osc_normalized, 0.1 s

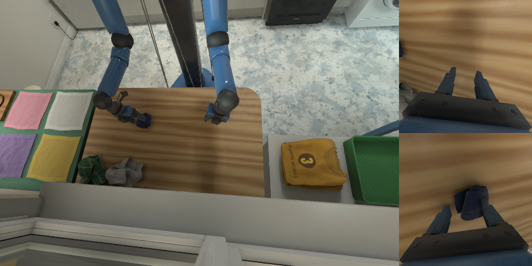R 470 -191 172, -1 28 -96, -3 96 28, 70. L 488 215 239, -5 -31 -95, 13 94 -31, 44. Base. Camera 812 276 1028, -31 -14 -94, -8 99 -12

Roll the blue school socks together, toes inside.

[0.006, -0.002, 0.000, 0.000, 0.000, 0.000, -0.48, 0.000, 0.000, 0.000, 0.000, 0.000, 0.000, 0.06, 0.000, 0.000, 0.000]
